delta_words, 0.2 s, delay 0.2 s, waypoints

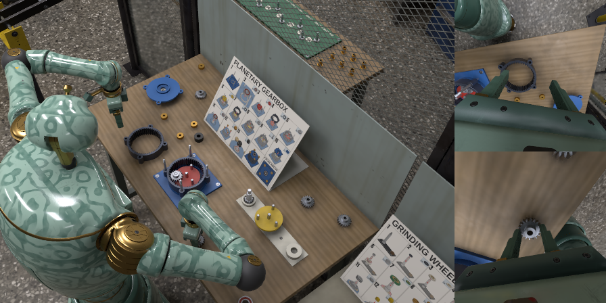R -102 1482 764, 1 100 0, -27 0 -96, 38. L -393 1339 1181, 0 100 1, -23 -1 97, 84. Base. Camera 1511, 0 80 60, 100 0 0

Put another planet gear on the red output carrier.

R right 0 tipaway 0 close 26 L right 0 tipnear 1 B500500500
